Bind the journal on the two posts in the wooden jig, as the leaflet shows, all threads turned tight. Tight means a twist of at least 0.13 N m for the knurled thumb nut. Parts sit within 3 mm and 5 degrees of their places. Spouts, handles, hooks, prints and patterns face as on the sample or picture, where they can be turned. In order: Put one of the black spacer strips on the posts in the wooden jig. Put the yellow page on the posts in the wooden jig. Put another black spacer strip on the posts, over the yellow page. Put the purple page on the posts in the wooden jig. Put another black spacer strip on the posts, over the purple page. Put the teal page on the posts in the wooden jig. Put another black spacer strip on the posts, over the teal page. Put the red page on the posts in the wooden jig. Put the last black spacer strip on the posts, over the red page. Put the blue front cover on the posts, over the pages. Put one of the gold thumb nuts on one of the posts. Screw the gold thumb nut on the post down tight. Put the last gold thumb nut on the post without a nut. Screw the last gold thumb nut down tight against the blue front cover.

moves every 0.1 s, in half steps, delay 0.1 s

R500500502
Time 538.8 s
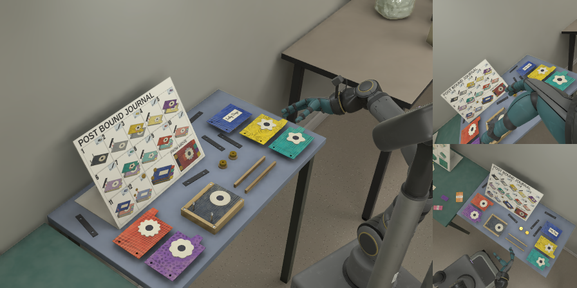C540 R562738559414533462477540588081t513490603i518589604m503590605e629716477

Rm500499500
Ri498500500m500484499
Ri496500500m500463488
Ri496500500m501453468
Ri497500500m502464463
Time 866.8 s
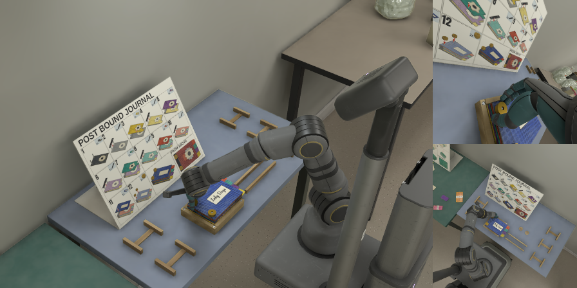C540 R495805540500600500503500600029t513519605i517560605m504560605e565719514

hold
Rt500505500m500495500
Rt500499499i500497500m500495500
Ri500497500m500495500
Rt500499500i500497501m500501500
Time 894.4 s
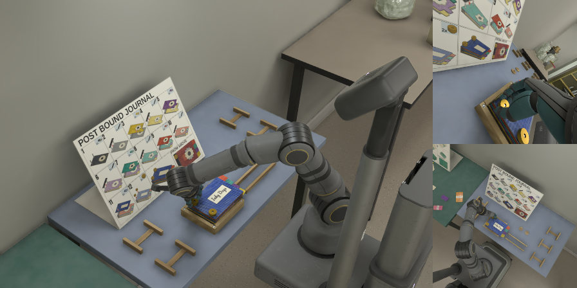C540 R494805539500600500537499593017t513533604i518561605m503565606e557723512

Rt500487501i499506500
Rm500502500
Rt500491500i499500500m500498500
Ri500497500m500496500
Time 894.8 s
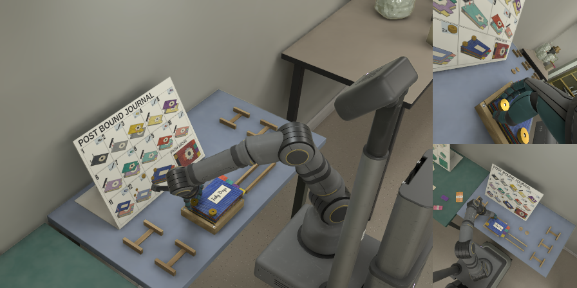C540 R494804538500600500537500593033t513522605i518566605m503569606e557723512

Ri500496500m500496500
Ri500496500m500496500
Rm500496500
hold
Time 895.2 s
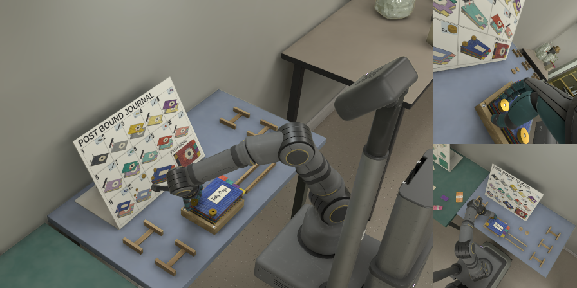C540 R494804539500600500537500593033t513518604i517562605m503564606e557723512

Rm500496499
hold
R502498506m501496499
R506496510
R508498514m501496499
R508500512
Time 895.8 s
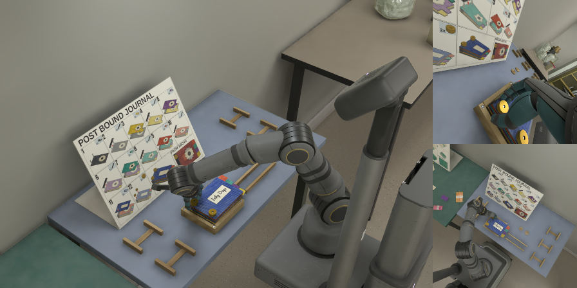C540 R495804539500600500537500593031t513518604i517562605m504561605e558723512

R506502508m499500500
Rm499501501
hold
Rt500502500i500497500m500498500
Rt500505500i500495500m500495500
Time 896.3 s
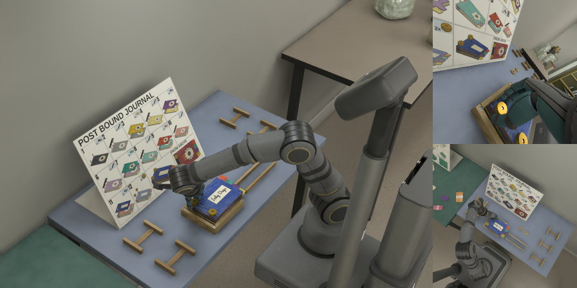C540 R495805541500600500537500593031t513518604i517562605m503560605e558723513

Ri500495500m500495500
Rt500504500i500494500m500495500
Rt500504500i500494500m500495500
Rt500504500i500494500m500495500
